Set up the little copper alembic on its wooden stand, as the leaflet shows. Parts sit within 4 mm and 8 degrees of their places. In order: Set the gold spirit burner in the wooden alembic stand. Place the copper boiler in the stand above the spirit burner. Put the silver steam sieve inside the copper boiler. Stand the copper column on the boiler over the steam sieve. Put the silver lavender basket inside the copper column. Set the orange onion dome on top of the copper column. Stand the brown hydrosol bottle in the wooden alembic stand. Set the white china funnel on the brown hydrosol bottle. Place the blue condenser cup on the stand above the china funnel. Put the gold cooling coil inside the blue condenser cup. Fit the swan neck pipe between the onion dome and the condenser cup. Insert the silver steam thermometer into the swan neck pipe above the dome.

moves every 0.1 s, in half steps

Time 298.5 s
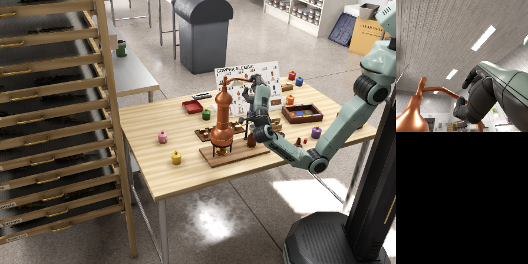C533 R556675632462495593540409512013t522534628i523579630m508552590r486548580e638757593

E416500
E393500
E388500
E402500
E433500
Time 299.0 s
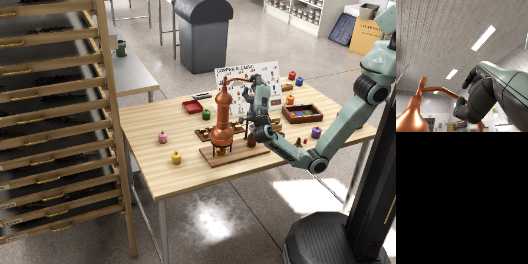C533 R556675632462495593540409512013t522534628i523579630m508552590r486548580e638757593

hold
hold
hold
hold
hold
hold
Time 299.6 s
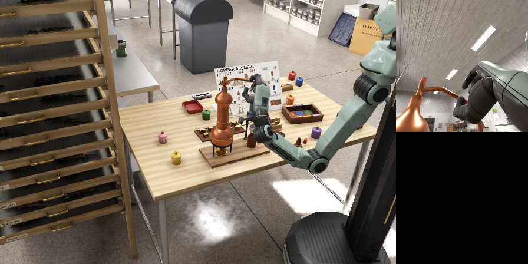C533 R556675632462495593540409512013t522534628i523579630m508552590r486548580e638757593

R518498507500502500500t500499500i500501500
R540498514498502499500t500495500i499505500
R565496525491504498500t500492502i499508500
R585494536484508497500t500492501i499507500
R590494545477512497500
